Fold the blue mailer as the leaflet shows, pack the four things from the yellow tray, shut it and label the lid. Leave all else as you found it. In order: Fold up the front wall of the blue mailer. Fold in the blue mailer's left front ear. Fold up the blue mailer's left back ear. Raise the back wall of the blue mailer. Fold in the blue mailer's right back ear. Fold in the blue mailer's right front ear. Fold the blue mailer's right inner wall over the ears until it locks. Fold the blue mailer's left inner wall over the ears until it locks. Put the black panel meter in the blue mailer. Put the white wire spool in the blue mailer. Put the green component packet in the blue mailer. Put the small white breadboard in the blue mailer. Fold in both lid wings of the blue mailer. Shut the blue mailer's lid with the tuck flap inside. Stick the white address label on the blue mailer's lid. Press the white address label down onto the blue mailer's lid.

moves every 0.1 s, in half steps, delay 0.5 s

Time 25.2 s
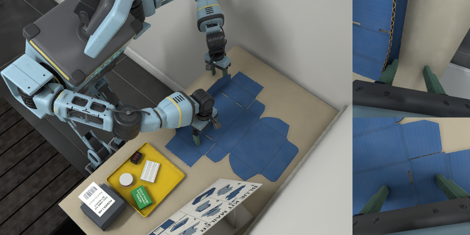C559 R544833428517598486436499423109e469765400 L564830499517598487425521563056e530754576

L458498462507500509500
L457500466503500503470
L474498464
L494496462499500502460
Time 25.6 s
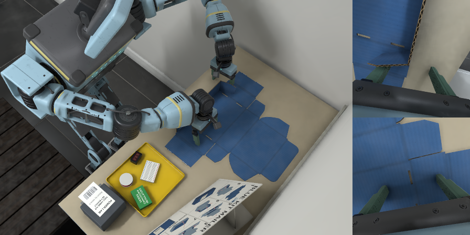C559 R544833428517598486436499423109e469765400 L562829491505600495423507564099e539749562

L506496470499500502460
L507500481499500502460
L505502491500500500460
L506502496500500500490
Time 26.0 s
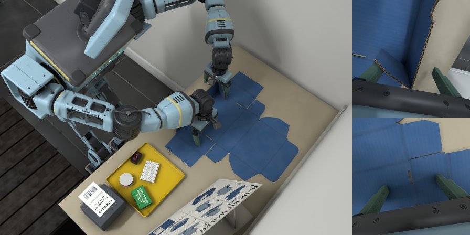C559 R544833428517598486436499423109e469765400 L553828483501600500423500564085e542748554

L504502499500500500490
L504502499500500500490
L504504499500500500490
L504504499499500502492
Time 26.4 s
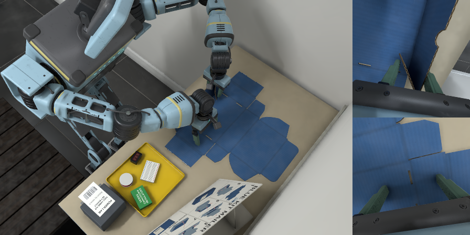C559 R544833428517598486436500423109e469765400 L553827478500600500423500564034e543748550

L504504499
L504504499502500501517
hold
hold
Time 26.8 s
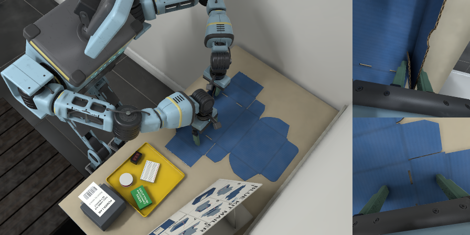C559 R544833428517598486436500423109e469765400 L553827478501600500423501564020e543748551

L504502499499500502500
L504500499499500502526
L507484498e499488504
L511464499500500500526e499480504
